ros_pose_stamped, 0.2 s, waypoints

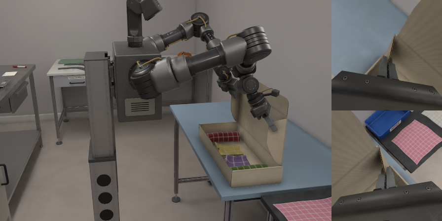R 589 -235 245, 50 -29 -82, -51 -86 0, 2. L 592 222 245, 50 29 -82, 50 -87 0, 2. Base. Camera -65 -1397 776, 16 93 -34, 98 -17 -1
right_pose: {position: {x: 0.5891, y: -0.2347, z: 0.2449}, orientation: {x: 0.919, y: -0.253, z: 0.292, w: 0.078}}
right_gripper: {position: 0.0022}
left_pose: {position: {x: 0.5916, y: 0.2224, z: 0.2447}, orientation: {x: -0.921, y: -0.245, z: -0.294, w: 0.077}}
left_gripper: {position: 0.0024}
base: {forward: 0.0000, left: 0.0000, turn_left: 0.000}

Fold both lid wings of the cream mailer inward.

right_pose: {position: {x: 0.5889, y: -0.2354, z: 0.2448}, orientation: {x: 0.924, y: -0.235, z: 0.293, w: 0.073}}
right_gripper: {position: 0.0102}
left_pose: {position: {x: 0.5913, y: 0.2229, z: 0.2446}, orientation: {x: -0.925, y: -0.227, z: -0.295, w: 0.071}}
left_gripper: {position: 0.0104}
